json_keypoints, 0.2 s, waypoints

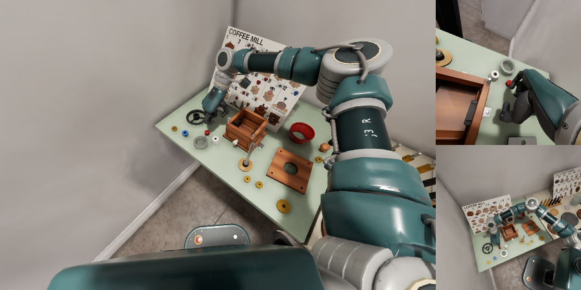R 543 -37 57, -2 -20 -98, -51 84 -16, 21, tips 16 22 106, 17 72 107, 6 44 74, -10 40 66, -22 40 59. Base. Camera 124 -7 516, 54 -4 -84, -7 -100 0
{"arm": {"points": [545.7, -12.8, 174.6, 553.9, -54.1, 60.4, 532.9, -19.3, 53.7], "thumb": [16.4, 21.8, 106.0], "index": [16.6, 72.2, 107.4], "middle": [6.5, 43.8, 73.9], "ring": [-9.8, 40.2, 65.9], "little": [-21.7, 39.5, 59.2]}, "base": [0.0, 0.0, 0.000]}

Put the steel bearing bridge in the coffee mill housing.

{"arm": {"points": [564.8, -18.0, 172.0, 561.5, -58.3, 57.1, 552.1, -18.4, 50.9], "thumb": [16.3, 21.6, 106.1], "index": [16.5, 72.4, 107.4], "middle": [6.2, 43.8, 73.1], "ring": [-9.9, 40.3, 66.0], "little": [-21.2, 39.3, 58.5]}}
